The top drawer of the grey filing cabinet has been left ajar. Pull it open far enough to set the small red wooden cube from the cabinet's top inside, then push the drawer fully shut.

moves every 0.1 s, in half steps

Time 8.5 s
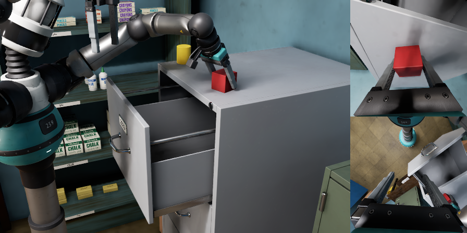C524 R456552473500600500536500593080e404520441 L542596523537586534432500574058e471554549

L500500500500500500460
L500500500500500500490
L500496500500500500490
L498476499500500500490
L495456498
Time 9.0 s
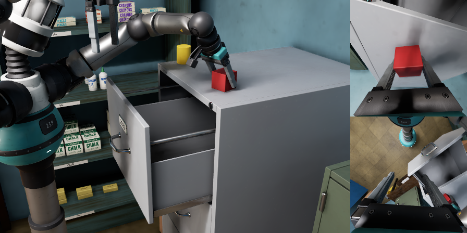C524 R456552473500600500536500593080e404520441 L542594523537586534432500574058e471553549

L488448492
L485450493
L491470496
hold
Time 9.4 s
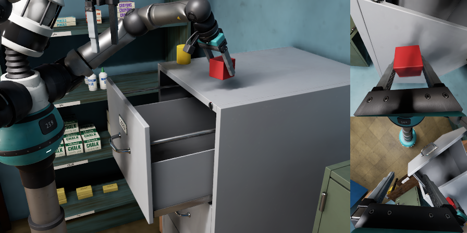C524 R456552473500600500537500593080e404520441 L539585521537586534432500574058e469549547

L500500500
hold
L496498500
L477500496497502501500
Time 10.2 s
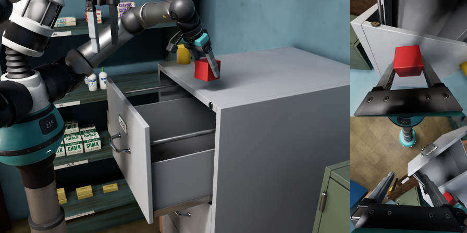C524 R456552473500600500536500593080e404520441 L525586519536589528435502576058e465549556

L397536495489504510500
L404554503491500509500e471510555
L419572514493496510500e475516550
L443588524496492509500
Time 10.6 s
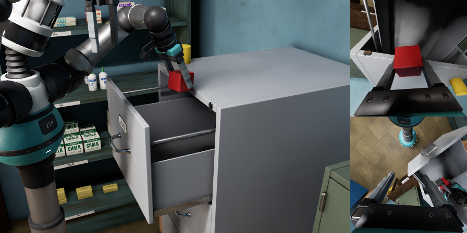C524 R456552473500600500537500593080e404520441 L505597520531592522435504576058e459550569

L465598533499490508500
L485604537503490508500
L497604540505490504500
L502602543505490502500e507550523
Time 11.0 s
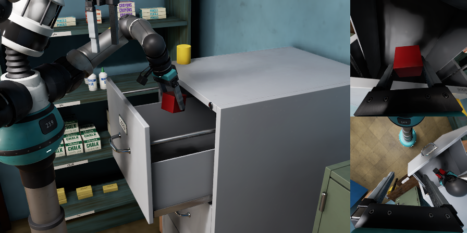C524 R456552473500600500536500593080e404520441 L500619528525593526429500571058e459559575

L502600545505490502500
L500598548504492500500
L499596550506494496500
L498596552507498494500
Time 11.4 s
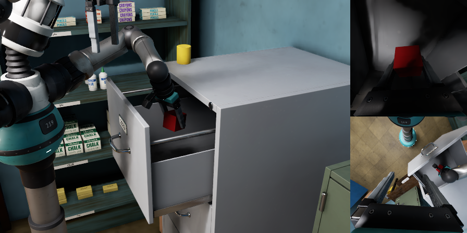C524 R456552473500600500537500593080e404520441 L500641539523592531425497566058e459570580

L497594554506500492500
L497592556507502490500e486530520
L499592555507502490500e496520509
L502592549506502492500e508514497
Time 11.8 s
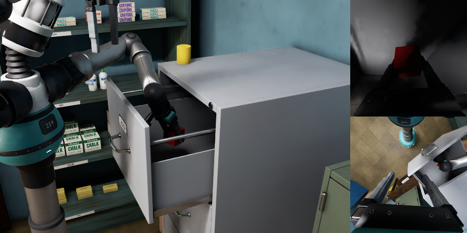C524 R456552473500600500537500593080e404520441 L500659549529589535425498566058e457577584

L505590542503502493500e523500480
L509580533502502495500e531500470
L512568527e533504467
L509554519500502500500e531502466
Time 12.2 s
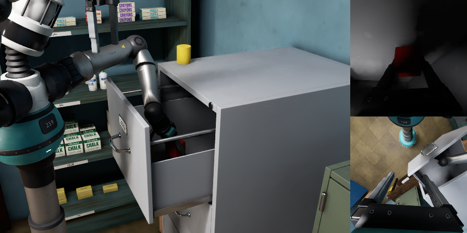C524 R456552473500600500537500593080e404520441 L501680559533587537426500567058e463577578

L508538512e524504471
L506524507e520500476
L503514503e512500483
L501514503e506504492
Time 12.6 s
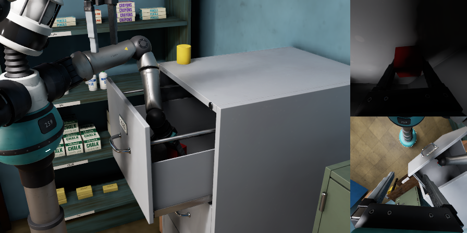C524 R456552473501600500537500593080e404520441 L503685560534586538426500567058e468577573

L501514503
hold
hold
L501514503500500500519
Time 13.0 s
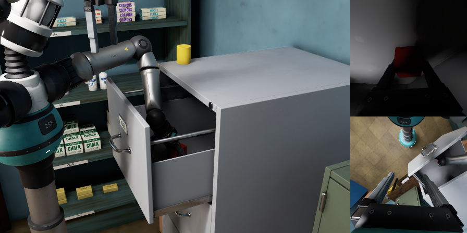C524 R456552473501600500537500593080e404520441 L503685560534586538426500567058e468577573

hold
hold
hold
L497496501500500500503
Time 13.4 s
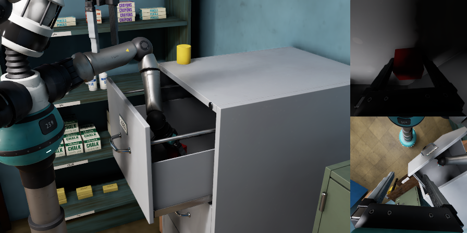C524 R456552473500600500536500593080e404520441 L503686561534586538426500567079e468578572

L494478495
L491452485499500502500
L487426474498498504500
L485408465496498505500
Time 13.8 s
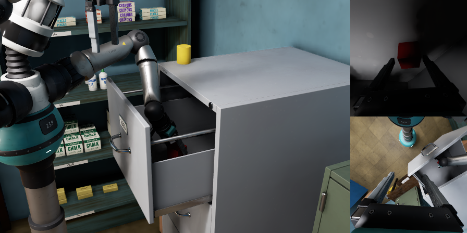C524 R456552473500600500537500593080e404520441 L501674557532587536426499567080e465572575

L485402460495498506500
L486402458495498511500
L489404456494498513500
L493406453494496513500
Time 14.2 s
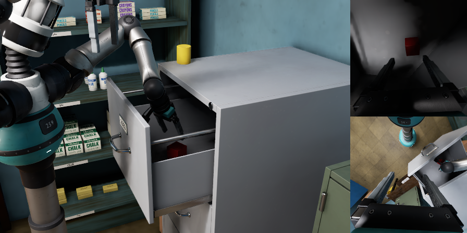C524 R456552473500600500537500593080e404520441 L498653547525591533425497566080e458559576

L492408450493496515500
L491406448493498515500
L486406448491500516500
L478408446491500516500
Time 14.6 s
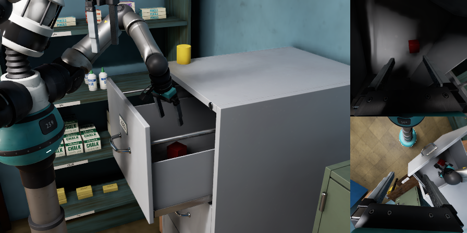C524 R456552473500600500537500593080e404520441 L495632536515595527425493566080e454548572

L469412448492504514500
L458414448490508513500
L446418449490510513500
L436424453491514511500
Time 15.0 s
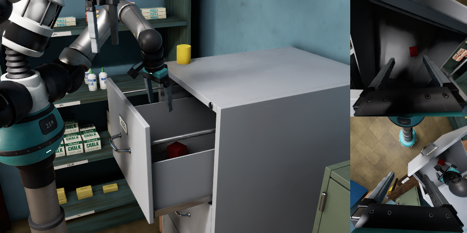C524 R456552473500600500537500593080e404520441 L485613524508598520430491571080e448542570

L423434456490518508500
L415444459490520508500
L407456462490522508500
L405466463491524509500
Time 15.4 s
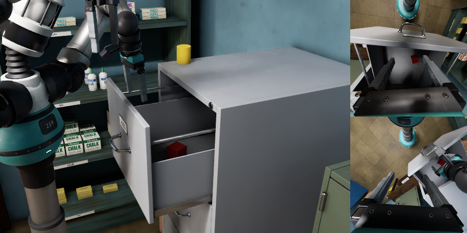C524 R456552473500600500537500593080e404520441 L466602516505599511443493582080e441538572

L410488466495522511500
L423516471499518511500
L446546480502512510500
L467566490505508509500
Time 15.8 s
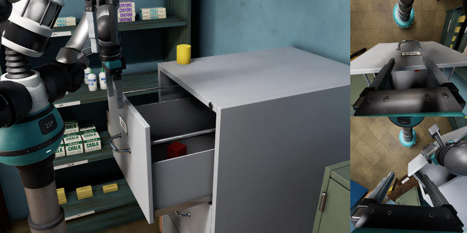C524 R456552473500600500537500593080e404520441 L451607511499599512454489588080e439535570

L495558502506506507500
L517538510
L533518515502502501500
L542506519503500497500
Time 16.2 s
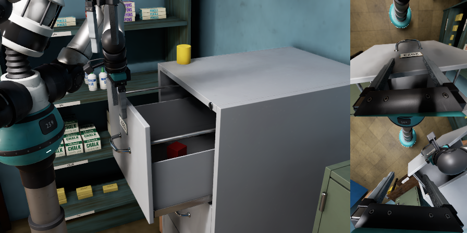C524 R456552473500600500537500593080e404520441 L454614512497599514457486589080e444536568

L555500525502500495500
L575500532504498491500
L590500539505498489500
L597498542506498487500
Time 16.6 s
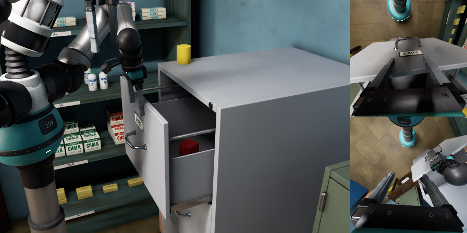C524 R456552473500600500536500593080e404520441 L471614519503599517456486589080e446540571

L595498541506498487500
L591498541505498489500
L587498540505500489500
L586498539505500489500
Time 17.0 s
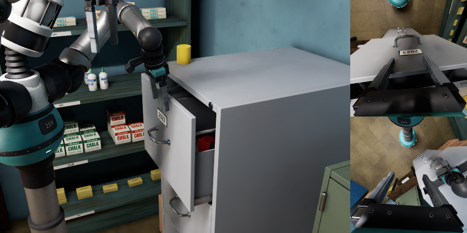C524 R456552473500600500536500593080e404520441 L490614528510597520455486588080e449544573

L576498535505498489500
L566498530504498491500
L553498524503500493500
L545498521503500493500
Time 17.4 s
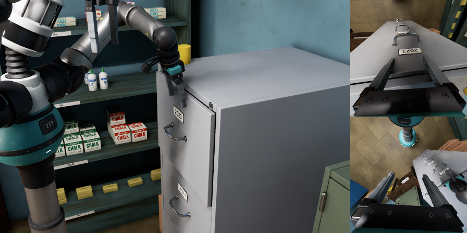C524 R456552473500600500537500593080e404520441 L502614533515596523454486588080e451545572

L536498517
L524500509501500498500
L515502505
L512500503
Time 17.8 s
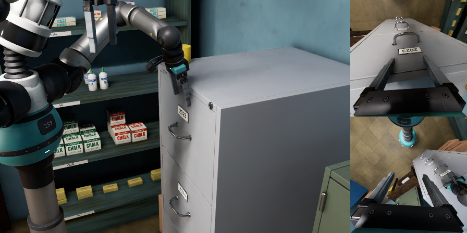C524 R455552473501600500536500593080e404520441 L506614535516596524455486588079e452546571

L492494494e495500506
L468488483
L434480470
L415474464
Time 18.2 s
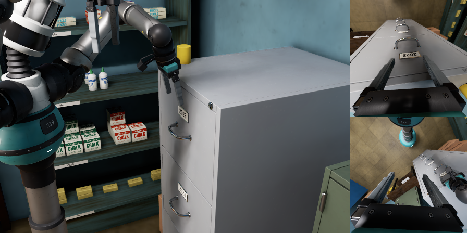C524 R456552473500600500537500593080e404520441 L497610531517596524454486588080e450544572

L425478468
L446486478
L473494488
hold
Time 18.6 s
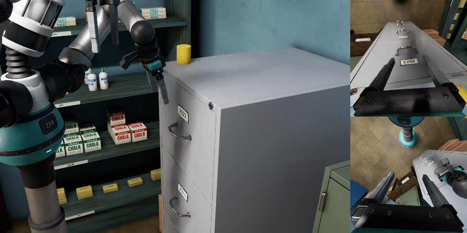C524 R456552473500600500537500593080e404520441 L487608527517596524454486588080e446541572

L498500499500500500500
hold
hold
hold
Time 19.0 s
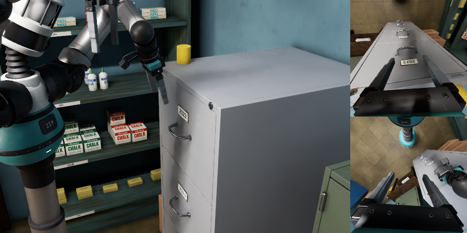C524 R456552473500600500536500593080e404520441 L487608527517595524454486588080e446541572

hold
hold
hold
hold
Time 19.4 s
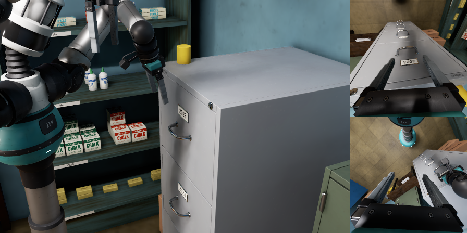C524 R456552473500600500536500593080e404520441 L487608527517595524454486588080e446541572

hold
hold
hold
hold
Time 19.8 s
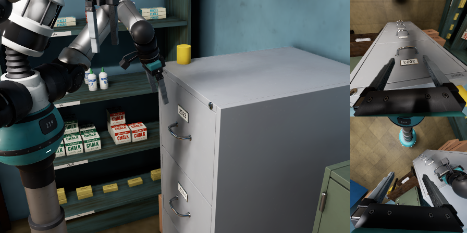C524 R456552473500600500536500593080e404520441 L487608527517595524454486588080e446541572

done
